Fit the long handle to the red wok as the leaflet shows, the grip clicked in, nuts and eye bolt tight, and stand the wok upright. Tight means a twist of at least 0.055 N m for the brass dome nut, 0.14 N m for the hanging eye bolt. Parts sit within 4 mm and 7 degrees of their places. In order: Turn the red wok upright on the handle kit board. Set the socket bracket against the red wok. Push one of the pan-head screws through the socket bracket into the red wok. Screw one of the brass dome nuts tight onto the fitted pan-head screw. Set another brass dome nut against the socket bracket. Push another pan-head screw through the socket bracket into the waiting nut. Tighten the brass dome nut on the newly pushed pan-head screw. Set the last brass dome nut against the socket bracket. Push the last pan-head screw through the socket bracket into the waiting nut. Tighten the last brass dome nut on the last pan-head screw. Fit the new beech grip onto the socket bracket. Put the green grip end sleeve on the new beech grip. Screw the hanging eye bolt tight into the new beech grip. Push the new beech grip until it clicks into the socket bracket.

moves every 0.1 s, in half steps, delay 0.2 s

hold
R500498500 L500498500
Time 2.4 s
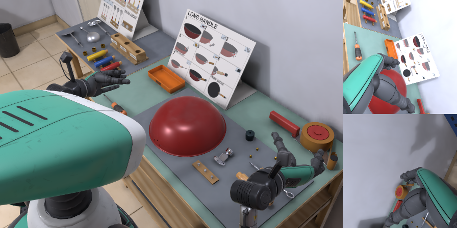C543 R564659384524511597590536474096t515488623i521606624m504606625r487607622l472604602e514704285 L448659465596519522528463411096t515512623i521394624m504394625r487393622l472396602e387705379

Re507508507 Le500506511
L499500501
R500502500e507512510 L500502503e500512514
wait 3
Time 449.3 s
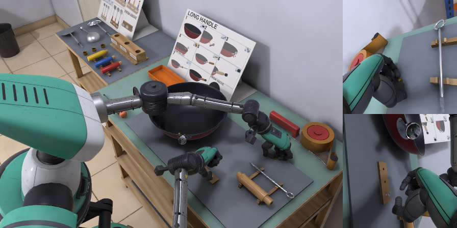C543 R516727418547588497516495599008t518531606i518563608m506544574r490540566l479539559e480691312 L573738437500600500405500532003t517466607i518440608m506456574r490460566l478461559e469684467

Lt500499500i500505500
Lt500502499i500501499
Lt501499498i501502498m500500499r500500499l501500499
Lt501498498m500500497r500500497l501500497
Lt500496499i500503499
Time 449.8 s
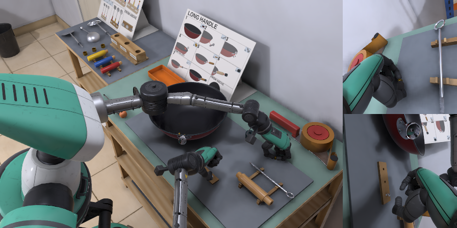C543 R516727418547588497516495599008t518531606i518563608m506544574r490540566l479539559e480691312 L573738437500600500405500532000t517465607i519445608m506456574r490460566l478461559e469684467

Lm500500497r500500497
Lt500497499i500503499m500500497r500500497l500500498
Lm500500497l500500498
L500500500t501496498i501504498m500500497r499499497l500500498
Lm500500497l500499498
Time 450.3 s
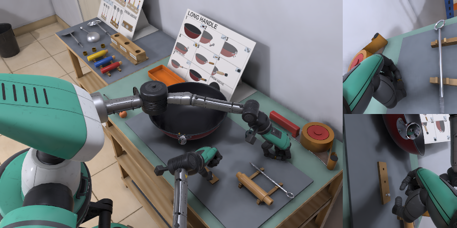C543 R516727418547588497516495599008t518531606i518563608m506544574r490540566l479539559e480691312 L573738437500600500405500532000t517465606i519445608m506456570r491460562l479461556e469684467

Lm500500497
Lt500497499i500503499r500499499
Lt500498499i500502499m500499500
Lm500500501r500499501
Lm500500502l500500501
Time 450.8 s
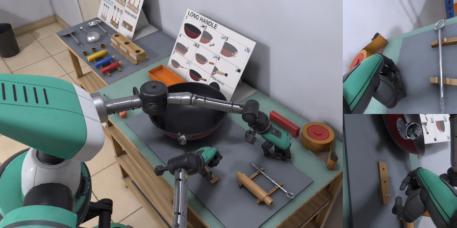C543 R516727418547588497516495599008t518531606i518563608m506544574r490540566l479539559e480691312 L573738437500600500405500532000t518465606i519446608m507456565r490459559l478460553e469684467

hold
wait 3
L500502500
hold
hold
R500520500
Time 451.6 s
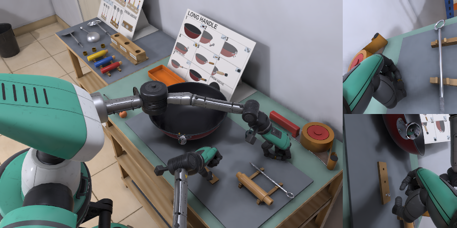C543 R516727418547588497516495599008t518531606i518563608m506544574r490540566l479539559e480691312 L573738437500600500405500532000t518465606i519446607m507456567r490458560l478460554e469684467

R500538500 Lt500497499i500503499
R500540500
R500528500 Lt500496499m500500499r500500499l501500499
R499516499 Li501503499m500500498r500500498
Lt501496498l500499498
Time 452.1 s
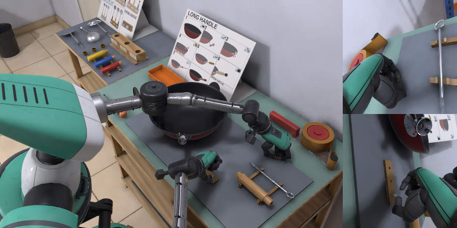C543 R516733418547588497516495599008t518531606i518563608m506544574r490540566l479539559e479694312 L573738437500600500405500532000t517465606i519446607m507456567r490458560l478460554e469684467

hold
Lr500499499
Rt500503500i500497500
R501498501t500505500i501495500
R503498500499498501500
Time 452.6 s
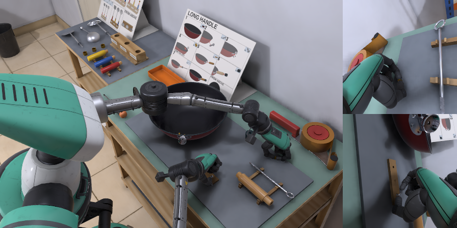C543 R516735418547588497516495599008t518531606i518563608m506544574r490540566l479539559e479695311 L573738437500600500405500532000t518465606i519446608m507456565r490458558l478459552e469684467

R503500500i501495500
R500500500500500500500i500495500
Rt500501500i500495500
R500498500t500502500i500495500
Rt500501500i500499500
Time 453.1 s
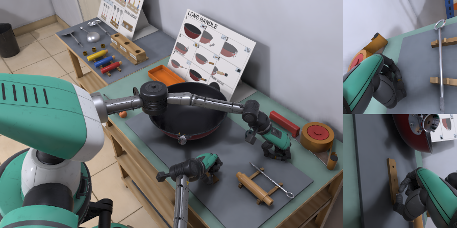C543 R516735418547588497515495599000t518536606i519556608m506543574r490540566l479539559e479694312 L573738437500600500405500532000t518465606i519446608m507456565r490457557l478459552e469684467

Rt500501499i500498498m500500499r500500499
Rt500503498i501496497m500500497r500500497l500500497
hold
Rt501504498i501495498m500500497r500500497
R500500500m500500497r500500497l501501498
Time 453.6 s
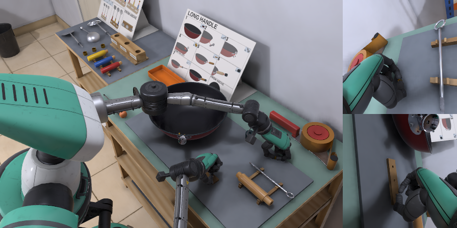C543 R516735418547588497515495599000t517536607i519555608m506543572r490540564l479539558e479694312 L573738437500600500405500532000t518465606i519446608m507456565r490457557l478459552e469684467

Rm500500497l501501498
Rm500500497r500500497l500501498
Rt500503498i500497498m500500497r500501498l500500498 L499498499
R500492500m500501498l500500499 L499490499
R499480501m500501500 L500476500
R499464501m500500501r500501501l500500501 L500450503
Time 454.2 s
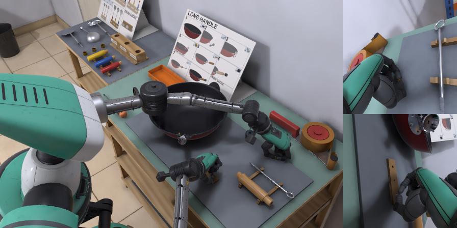C543 R516735418547588497515495599000t518535607i519554608m506544567r490540559l479540554e479694312 L573738437500600500405500532000t518465606i519446608m507456565r490457557l478459552e469684467

R499456499 L499434501
R499468499 L500452500
L499482499
R500500500
hold
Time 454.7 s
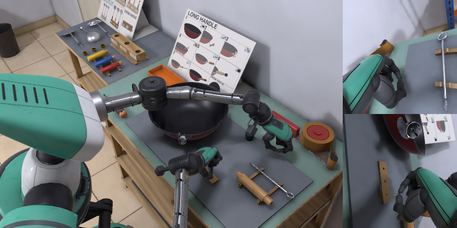C543 R516727418547588497515495599000t517535606i519554608m506544567r490541560l478540554e480691312 L573727437500600500405500532000t518465606i519446608m507456565r490457557l478459552e469679468

R500498500500502503500 L496494501500498503500
R497494506504514521500 L480472508495484513500
R494488514507528543500 L460452516491468522500
R492486518508536553500 L450440523489460527500
R492488518508536555500e509496536 L448440524491460528500e487458524
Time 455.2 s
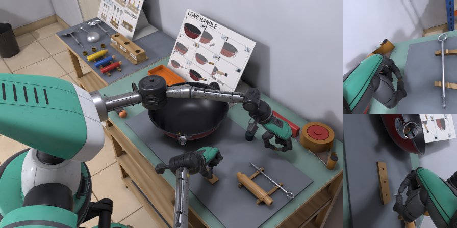C543 R516727418541591496520495598000t517535606i519554608m506544567r490541560l478540555e480691313 L571725438496600498404497528000t518464606i519446608m507456565r490457557l478459552e469678469

R492490515508536555500 L450442523489460529500t501496499i500504498m500499499e488460517
R492490515508536555500 L448448521489458529500e490466515
R492490515508536555500 L448454521489458529500
R492492515508536555500 L447458522489460529500
R493494513508536553500 L448464524489460529500
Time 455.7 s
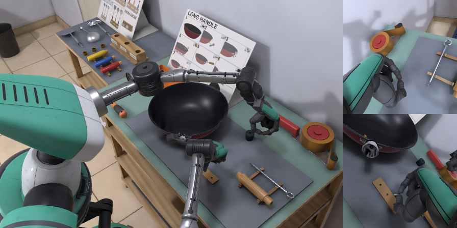C543 R512724423490600499551506586000t517535606i519554608m506544567r490541560l478540555e482691322 L557710443476596483404474493000t518464606i519446608m507455564r490457557l478459552e465668476

R493494513508536553500 L448470524488460531500
R491496511510536554500 L447476522488460531500
R490496512508536555500 L446482524489460529500
R490496512508536555500 L446486524489460529500
R487496512507536554500e493520498 L446488524489460529500
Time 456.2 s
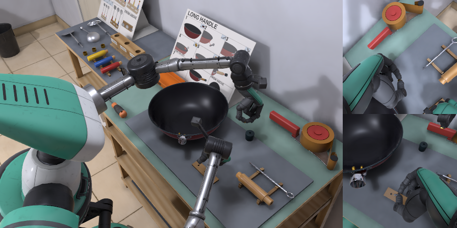C543 R508722427446582518568530567000t517535606i519554608m506544567r490541560l478540555e482696328 L543701448462584462422449463000t518464607i519446608m507455564r490457557l478459552e461665481

R486498511508536553500e493524493 L446494524489460529500
R487498510510536554500e489530491 L444496522489458529500e474500533
R486498511508536555500e486536488 L444502522488458531500
R484498512508536555500e483536485 L444504522486460529500
R483500514508536555500 L443514524486460529500
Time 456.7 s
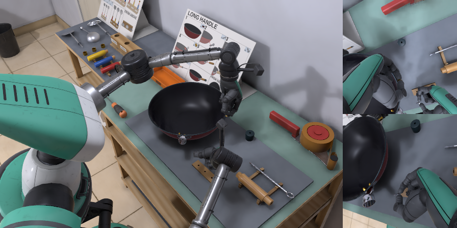C543 R504720432423545546564560547000t517535606i519554608m506544567r490541560l478540555e480702327 L529698454461570440456429446000t518464607i519446608m507455564r490457557l478459552e455665490

R483496511510536554500 L443516524489460529500
R480498511510536554500 L443524524489460529500
R478498512508536555500 L444528522489460529500
R480498514507536554500 L441536522486460529500
R481498515508534550500 L441538522486460529500
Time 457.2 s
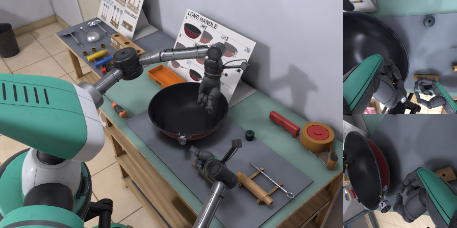C543 R500717436432502573540584535000t517535606i519554608m506544567r490541560l478540555e474713322 L514701459473554420498417445000t518464607i519446608m507455564r490457557l478459552e444669500

R482502519509526541500 L443542521488460528500
R488508525506518530500 L444542514489462527500
R493516531502510517500e497508514 L459538492492472521500
R498520532 L477532470495484513500
R499512520 L490520471
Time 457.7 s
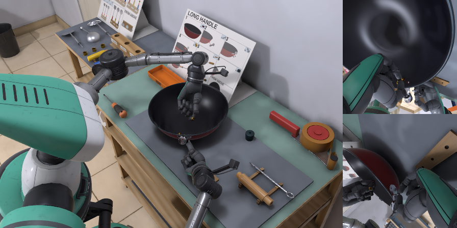C543 R496717442459473587513593534000t517535606i519554608m506544567r490541560l478540555e468722320 L500711464493540409537416460000t518464607i519446608m507455564r490457557l478459552e429676510

hold
R500500500
hold
hold
R500502503
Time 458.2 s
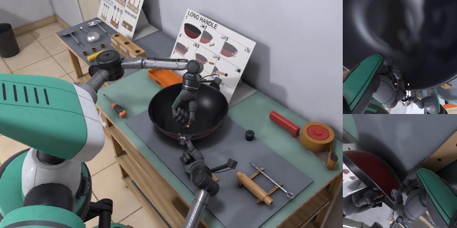C543 R496720446461472588511593534000t517535606i519554608m506544567r490541560l478540555e468722323 L497715459497538408544418465000t518464607i519446608m507455564r490457557l478459552e426677511

R501504507
R500502506
hold
hold
R500500500t501504498
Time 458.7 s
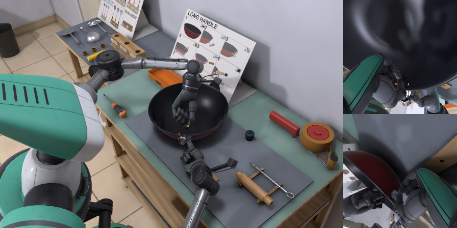C543 R496720447461472588511593534000t517535606i519554608m506544567r490541560l478540555e468722324 L497715459497538408544418465000t518464607i519446608m507455564r490457557l478459552e426677511

R500500503
R500498503r500500499
R500498503
R500498503m500500499l501500499
R500498503t500503499i500498499
R500498503m500501500
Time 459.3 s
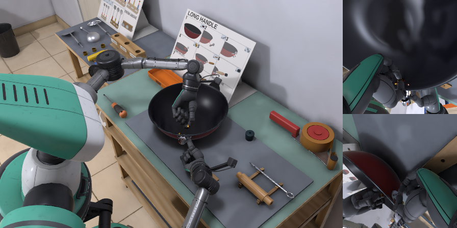C543 R496720448461473588511593534000t518535606i519554608m506544567r490541560l478540555e468722324 L497715459497538408544418465000t518464607i519446608m507455564r490457557l478459552e426677511

R500498503m500500501r500500501l500500501
R498496504 Lt500497499i501505497
hold
R498496504
hold
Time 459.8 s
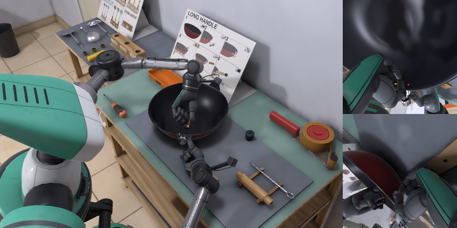C543 R497720448461472588511593534000t517536606i519555608m506544567r490541560l479540555e469722325 L497715459497538408544418465000t518465607i519446608m507455564r490457557l478459552e426677511

hold
Rt501503498i501497498
Rt501504498i501496498m500500499r500500499l500500499
Rr500501498
Rm500501498l500501498
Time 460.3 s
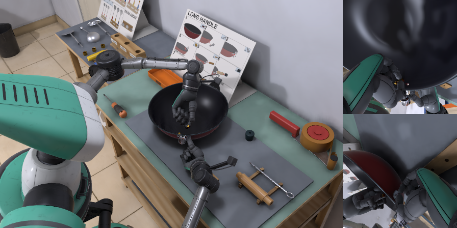C543 R497720449461472588511593534000t517536606i519555608m506544567r490541560l478540555e469722325 L497715459497538408544418465000t518465607i519446608m507455564r490457557l478459552e426677511

Rr499501498
R499500499
R499502496
hold
R500500497
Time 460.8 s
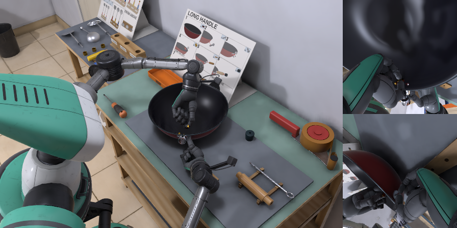C543 R496720449461472588511593534000t518536606i519555608m506545565r490542558l478541553e469722325 L497715459497538408544418465000t518465607i519446608m507455564r490457557l478459552e426677511

R500500497
hold
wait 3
R501498499
hold
R500498500
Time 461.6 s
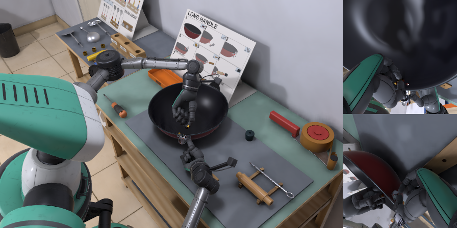C543 R496720448461472588511593534000t518536606i519555608m506545565r490542558l478541553e468722324 L497715459497538408544418465000t518465607i519446608m507455564r490457557l478459552e426677511

R499498501
hold
R499498501
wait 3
R500498500
R500498503
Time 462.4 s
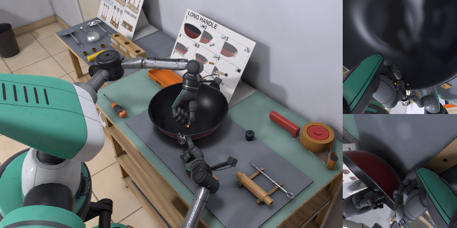C543 R497720448461472588511593534000t518536606i519555608m506545565r490542558l478541553e469722325 L497715459497538408544418465000t518465607i519446608m507455564r490457557l478459552e426677511

hold
R499498501
hold
R500498500
Lt499496498
hold
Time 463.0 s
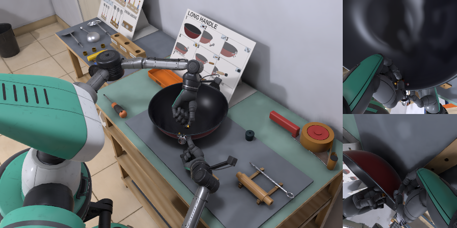C543 R497719449461472588511593534000t518536606i519555608m506545565r490542558l478541553e469722325 L497715459497538408544418465000t518465607i519446608m507455564r490457557l478459552e426677511

hold
hold
R500498500
hold
R499496501
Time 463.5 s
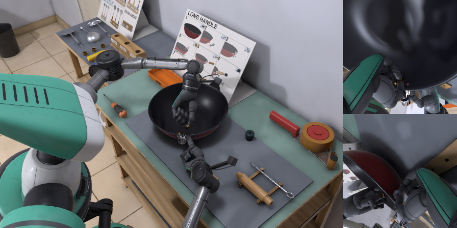C543 R497719449461472588511593534000t518536606i519555608m506545565r490542558l478541553e469722325 L497715459497538408544418465000t517465607i519446608m507455564r490457557l478459552e426677511

hold
hold
R499498501
hold
hold
hold
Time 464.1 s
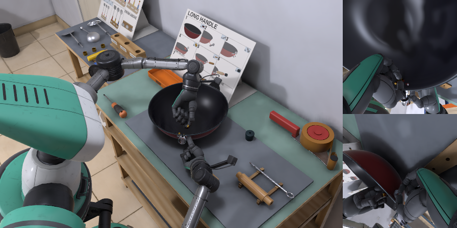C543 R497719449461472588511593534000t518536606i519555608m506545565r490542558l478541553e469722325 L497715459497538408544418465000t517465607i519446608m507455564r490457557l478459552e426677511

R499498501
R500498503
R500496503
R500496503
R498496504
hold
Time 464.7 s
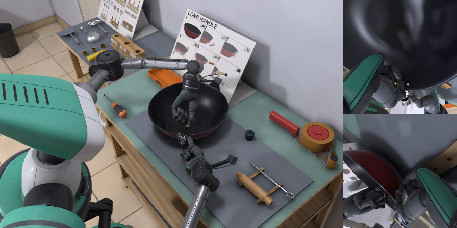C543 R497719450461472588511593534000t518536606i519555608m506545565r490542558l478541553e469721326 L497715459497538408544418465000t517465607i519446608m507455564r490457557l478459552e426677511

R499498501
R499498501
hold
hold
R500498500
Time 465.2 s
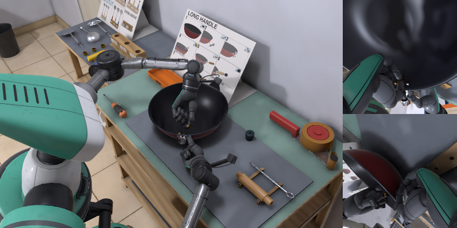C543 R496719450461472588511593534000t518536606i519555608m506545565r490542558l478541553e469721326 L497715459497538408544418465000t517465607i519446608m507455564r490457557l478459552e426677511

hold
L500500497
L499504484
L497508473e504496499
L496506479e504494499
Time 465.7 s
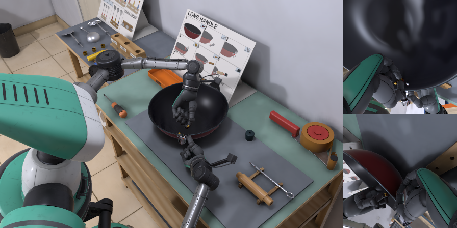C543 R497718450461472588511593534000t518536606i519555608m506545565r490542558l478541553e469721326 L497715459497538408544418465000t517465607i519446608m507455564r490457557l478459552e426677511

hold
L500500500
hold
L499500499499500501500
L500506494489508502500
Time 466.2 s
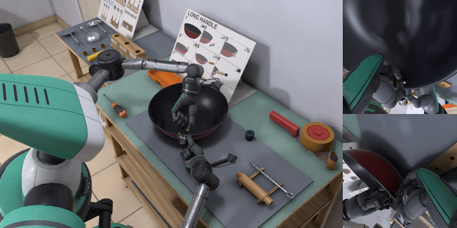C543 R497718450461472588511593534000t518536606i519555608m506545565r490542558l478541553e469721327 L497717455497538408544418465000t517465607i519446608m507455564r490457557l478459552e427677511

L500510492481514504500
L500508494486510502500
L500502497
hold
hold
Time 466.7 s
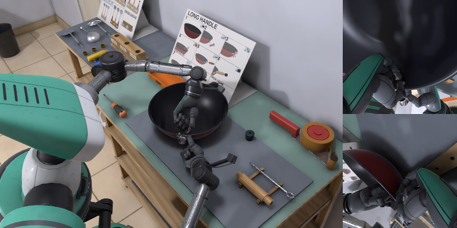C543 R497718450461472588511593534000t518536606i519555608m506545565r490542558l478541553e469721327 L497718454490529405544416470000t517465607i519446608m507455564r490457557l478459552e429678510

L499498499
L499498496
hold
L500498497
hold
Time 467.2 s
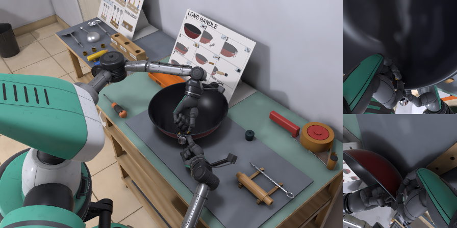C543 R497718450461472588511593534000t518536606i519555608m506545565r490542558l478541553e469721327 L497718454490529405544415470000t517465607i519446608m507455564r490457557l478459552e429678510

L499498499
hold
hold
L499500499t501497498
L500500497
L500500497
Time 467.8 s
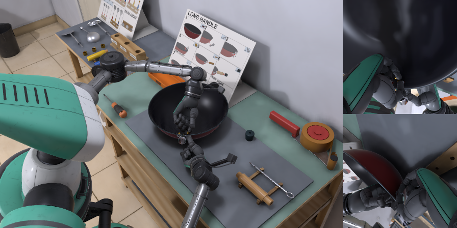C543 R497718450461472588511593534000t518536606i519555608m506545565r490542558l478541553e469721327 L497718453490529405544415470000t517465607i519446608m507455564r490457557l478459552e429678510

L500500497
L499500496
hold
hold
hold
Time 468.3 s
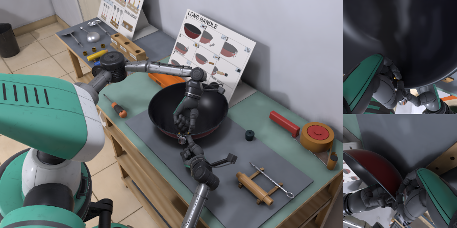C543 R497718450461472588511593534000t518536606i519555608m506545565r490542558l478541553e469721327 L497718452490529405544415470000t517465606i519446608m507455564r490457557l478459552e429678510

L499500499
L500500497
L500500497
hold
Rt502503499i501495497m500500499l501500499
L499498499
hold
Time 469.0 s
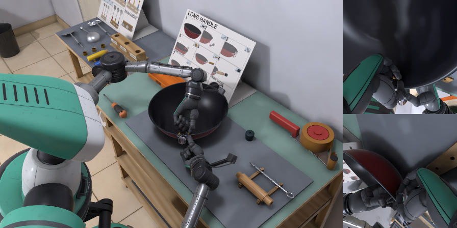C543 R497718450461472588511593534000t518536606i519555608m506545565r490542558l478541553e469721327 L497718452490529405544415470000t517465606i519446608m507455564r490457557l478459552e429678510

hold
hold
hold
hold
hold
hold
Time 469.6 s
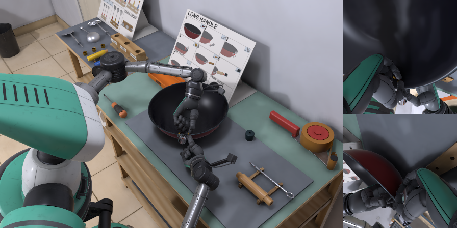C543 R497718450461472588511593534000t519536606i519555608m506545564r490542558l479541552e469721326 L497718452490529405544415470000t518465606i519446608m507455564r490457557l478459552e429678510

Lt501495498r500500499
L499498499500502497500t501494498i501505496m500500499l501500499
L499498499502508479500i501506496
L499498499503512456500
L499498499503514448500t500496499i501505497
L500500500502516446500t500497499i501504498m500500501l500500501
L500500500503516445500i501505497r500500501
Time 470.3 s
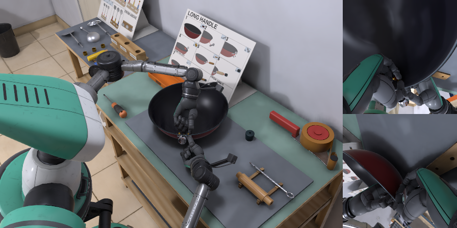C543 R497719450461472588511593534000t519536606i519555608m506545564r490542558l479541552e469721327 L497718452491532406523409467000t518465607i519446608m507455563r490458557l479459551e426678511

L500498500503516445500t500496498
L499498499503516448500t500495498r499500500
L499498499503516448500t500494497i501506496m500500499r499499499l500500499
L500498500503516445500
L500498500502514449500r500499499
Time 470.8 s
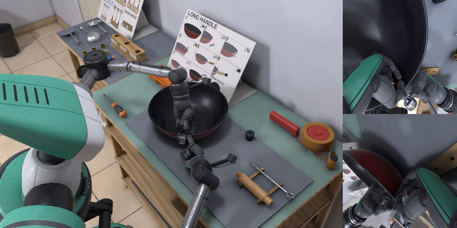C543 R497719450461472588511593534000t519536607i519555608m506545564r490542558l479541552e469721326 L497719452494538408472411465000t518465607i519446608m507455564r490458557l478459552e413678514

L499498499501508469500t500495498
L499498499500502489500i501505497r500500499
Lt500497499i501504498r500501500
Li501503498m500500502r500501502l501500501
Rt500505497i501494497 Li501504498m500501503l501501502
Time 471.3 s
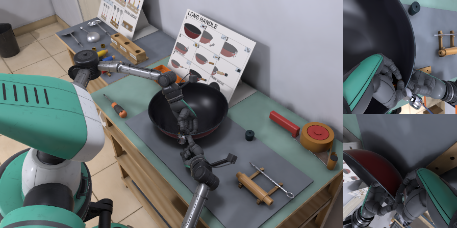C543 R497718450461472588511593534000t519536607i519555608m506545564r490542558l479541552e469721326 L497719452497540409444424468000t518465607i519446608m507455563r490457556l478459551e403678515

Rt500507496i501492496r500500499
Rt500508496m500500499 L500500500500502494500m500500501
Rr500501499l500500499 L501500499501508472500t500496498
Rr500501499 L501498499503516448500
Rm500500499 L499498499503520436500m500500499
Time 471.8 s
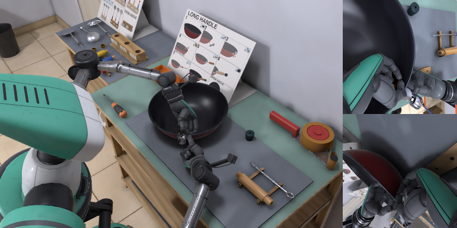C543 R497719450461472588511593534000t518536607i519555608m506545564r490542557l479541552e469721326 L498719452498540409441426469000t518465607i519446608m507456566r490458558l479460553e403678515

L499498499502520432500t500495498i501505497r500500499l500499499
L501498499502518435500t500494497i501506496m500500498r500499498
Re499500499 L501500499503518439500t501493497i501507496m500499498l500499498e477514496
L500500500503512459500t501492496i501508495
L500500500502504482500r500500499
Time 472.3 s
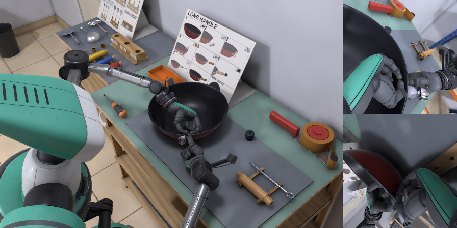C543 R497719450461472588511593534000t518536607i519555608m506545563r490543556l478541551e469721326 L498718452505541409406472481000t517465607i519446608m507456564r490457557l478459552e393677515

hold
L500504500499500499500
hold
hold
L499502499t497493496i501506496
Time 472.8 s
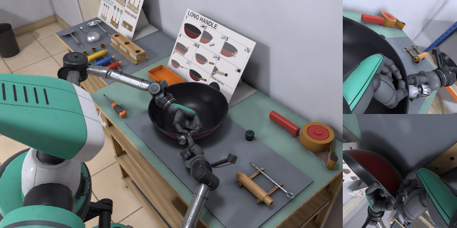C543 R497718450461472588511593534000t518536607i519555609m506545563r490543556l478541551e469721327 L498718452508541409402485485000t520465607i519447608m507455563r490457556l478458551e391679515

Lt499497499i501503499
Lt500501500i500499500
hold
Lt499502500i499498500
Lt499503500i499497500
